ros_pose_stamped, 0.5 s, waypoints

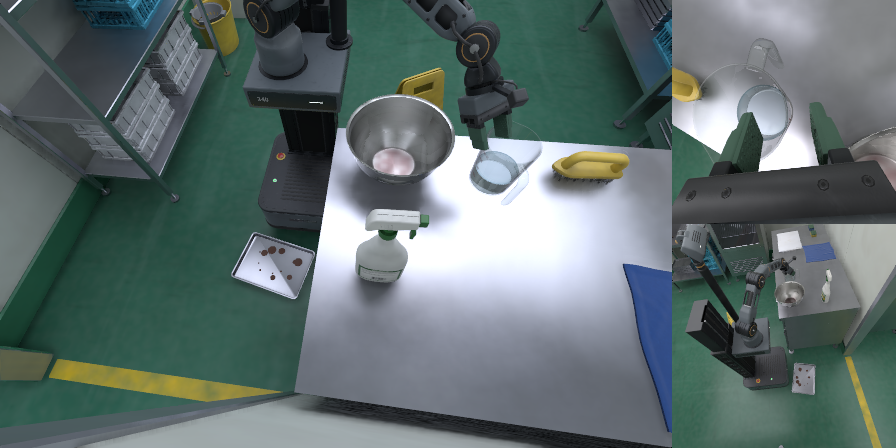R 432 561 1020, 47 39 -79, 58 -81 -6, 50. Camera 941 308 1551, -45 -9 -89, -13 99 -4
pose: {position: {x: 0.4317, y: 0.5611, z: 1.0203}, orientation: {x: -0.905, y: -0.277, z: -0.296, w: 0.126}}
gripper: {position: 0.0503}

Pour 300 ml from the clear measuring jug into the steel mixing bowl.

pose: {position: {x: 0.4513, y: 0.5804, z: 0.9851}, orientation: {x: -0.905, y: -0.277, z: -0.297, w: 0.127}}
